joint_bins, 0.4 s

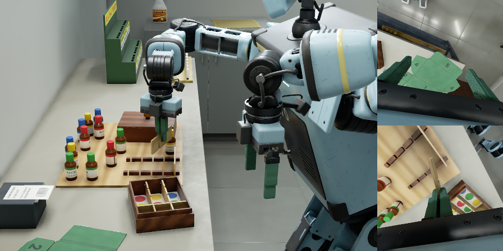R joints 116 41 -98 115 93 -85 18, 428 -163 147, 0 0 -100, -83 56 0, 3. L joints 30 126 -3 127 124 -76 29, 313 399 285, 0 0 -100, 0 100 0, 110. Torso joints 464. Base. Camera 617 1297 761, -17 -92 -37, -98 18 0

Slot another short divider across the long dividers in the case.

128 100 130 112 130 129 199 0 129 128 128 128 129 127 128 255 127 128 128 128
